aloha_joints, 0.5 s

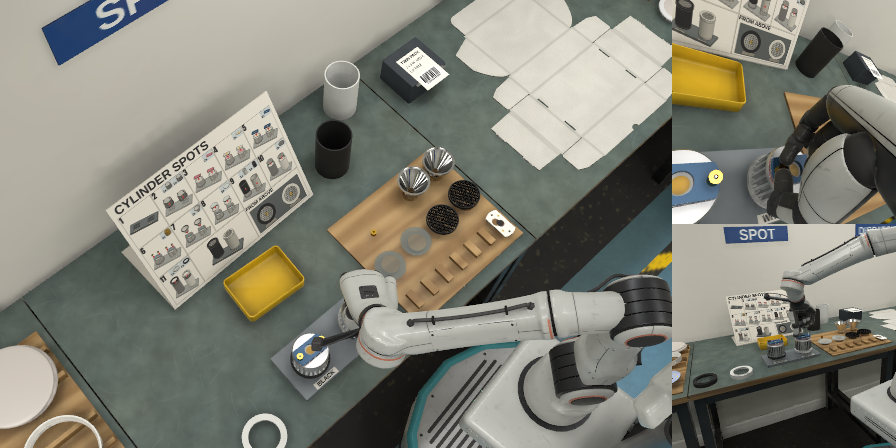R joints -43 -2 113 -63 83 77, 488 217 87, 1 1 -100, 73 -68 0, 0, tips 24 51 154, 26 79 156, 9 64 89, -14 60 80, -31 60 72. Torso joints 325. Base. Camera 214 678 1566, 26 -36 -89, -76 -65 4
[-0.744, -0.029, 1.975, -1.105, 1.441, 1.346, 0.00, 0.024, 0.051, 0.154, 0.026, 0.079, 0.156, 0.009, 0.064, 0.089, -0.014, 0.060, 0.080, -0.031, 0.060, 0.072, 0.325, 0.000, 0.000, 0.000]

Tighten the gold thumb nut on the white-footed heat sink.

[-0.718, 0.268, 1.622, -1.188, 2.080, 1.626, 0.00, 0.025, 0.059, 0.151, 0.027, 0.072, 0.153, 0.009, 0.064, 0.089, -0.015, 0.060, 0.079, -0.031, 0.060, 0.072, 0.325, 0.000, 0.000, 0.000]
